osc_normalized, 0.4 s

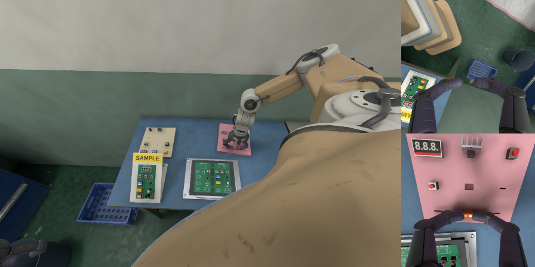R 258 -432 16, 0 0 -100, -75 -67 0, 11, tips 0 -14 129, 0 13 129. L 320 287 200, 0 0 -100, 31 95 0, 19, tips 0 18 130, 0 -17 130. Base. Head -40 53. Camera 73 -49 659, 46 -39 -80, -64 -77 0

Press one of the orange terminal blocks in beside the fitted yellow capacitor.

[0.002, 0.000, 0.128, 0.000, 0.000, 0.000, 1.00, 0.000, 0.012, -0.006, 0.000, -0.011, -0.009, 0.000, 0.000, 0.000, 0.000, 0.000, 0.000, 0.69, 0.000, 0.000, 0.000, 0.000, 0.000, 0.000, 0.000, 0.000, 0.000, 0.000, 0.000]
